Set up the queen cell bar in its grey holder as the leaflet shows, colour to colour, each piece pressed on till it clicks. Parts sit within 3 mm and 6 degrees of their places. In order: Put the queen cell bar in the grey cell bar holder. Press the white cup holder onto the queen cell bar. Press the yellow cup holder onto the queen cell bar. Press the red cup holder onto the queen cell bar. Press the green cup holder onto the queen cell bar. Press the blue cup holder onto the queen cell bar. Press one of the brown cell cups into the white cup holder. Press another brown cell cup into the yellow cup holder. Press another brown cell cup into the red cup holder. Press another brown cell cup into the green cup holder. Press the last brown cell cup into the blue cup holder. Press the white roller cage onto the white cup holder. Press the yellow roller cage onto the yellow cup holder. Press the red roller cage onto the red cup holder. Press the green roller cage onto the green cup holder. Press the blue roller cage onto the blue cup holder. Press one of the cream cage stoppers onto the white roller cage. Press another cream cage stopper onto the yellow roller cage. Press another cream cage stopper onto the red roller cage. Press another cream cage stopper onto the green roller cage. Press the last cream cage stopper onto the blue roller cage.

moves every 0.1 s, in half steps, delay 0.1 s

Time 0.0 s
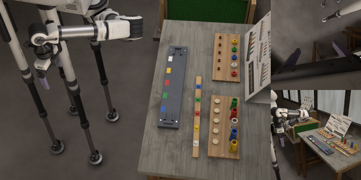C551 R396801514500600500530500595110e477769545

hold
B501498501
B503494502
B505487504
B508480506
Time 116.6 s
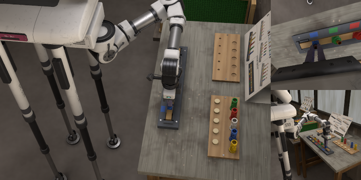C551 R512850511500600500516500599012e520790602

hold
R500502500
R500506500500500500513
R500506500
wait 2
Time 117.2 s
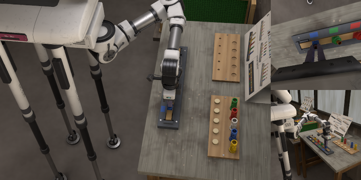C551 R512851511500600500516500599012e520791601

hold
hold
hold
hold
R503484500
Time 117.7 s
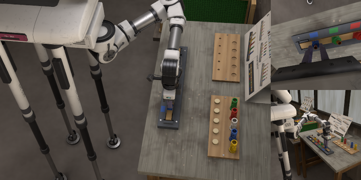C551 R512851512500600500516500599025e520791601

R508468497
R531458488
R558460477
R581470467
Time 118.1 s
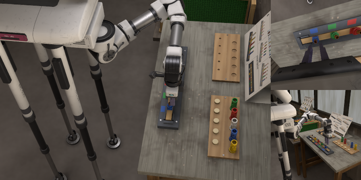C551 R518844509500600500516500599025e520788599

R594480462500500500512
R602490458
R605498459
R605500459
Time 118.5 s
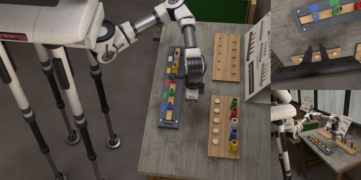C551 R539840500499600500516500599033e525789589

R605502459
R605502459
R605504459
R600508459
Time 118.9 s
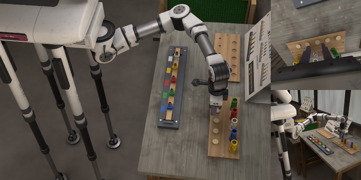C551 R560841492499600500516500599037e529791576

R591510464500500497500
R567514473
R542514482
R521510491
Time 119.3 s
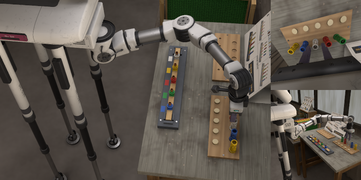C551 R574843486499600500516500599037e531793565

R509504498
R503502500
hold
hold
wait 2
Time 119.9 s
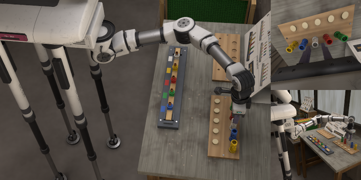C551 R576844485500600500516500599037e531794563

R500512497
R501524494
R499534496
R499536498
R500532500
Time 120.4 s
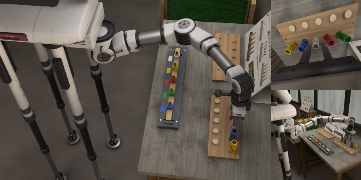C551 R576848484500600500516500599037e531796563

R500528500
R500520500
R500512500
R500504500
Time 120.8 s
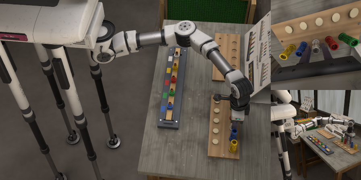C551 R576854484500600500516500599037e532799563

hold
R500500500500500500477
hold
hold
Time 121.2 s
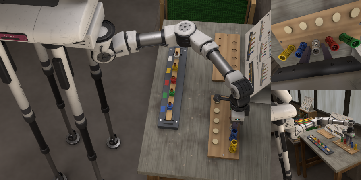C551 R576854484500600500516500599037e532799563

hold
hold
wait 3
R500482500
R500460503
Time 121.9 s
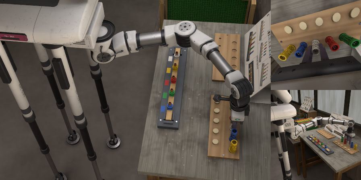C551 R576854484500600500516500599024e532799563

R498432507
R494412515
R485402532
R475406550
